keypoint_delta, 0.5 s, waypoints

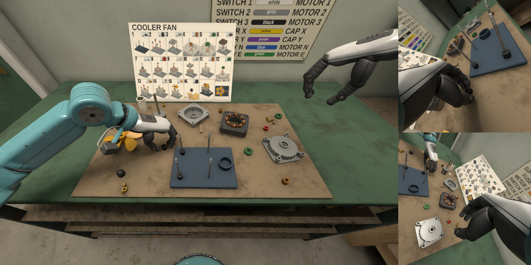R 288 197 294, 0 100 0, -70 0 71, 30, tips 15 24 124, 23 69 125, 6 69 125. L -114 372 278, 2 100 1, -86 2 -50, 25, tips 15 -27 124, 24 -67 125, 7 -67 125. Base. Head 0 48. Camera 399, 0 74 67, 100 0 0

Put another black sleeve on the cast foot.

R500500500503500497497500503t500500500i500500500m500500500 L500500500516499509485500491t500491500i500510500m500510500 B500500500
